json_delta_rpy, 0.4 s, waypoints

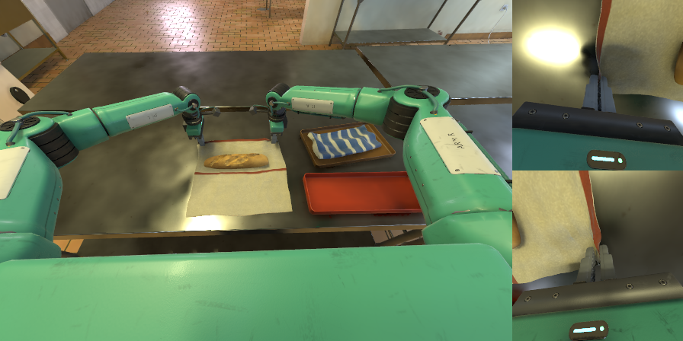R 685 -97 13, 0 1 -100, 100 1 0, 8. L 678 217 13, 0 0 -100, -100 -2 0, 2. Base. Camera 127 -2 583, 57 -2 -82, -3 -100 0

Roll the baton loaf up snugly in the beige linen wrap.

{"right": {"position": {"x": -4.8, "y": -0.3, "z": -4.0}, "rotation": {"roll": 0.0, "pitch": 0.1, "yaw": 0.0}}, "left": {"position": {"x": -4.2, "y": 0.5, "z": -4.1}, "rotation": {"roll": -0.1, "pitch": 0.1, "yaw": 0.0}, "grip": 0.03}, "base": {"forward": 0.0, "left": -0.2, "turn_left": 0.0}}
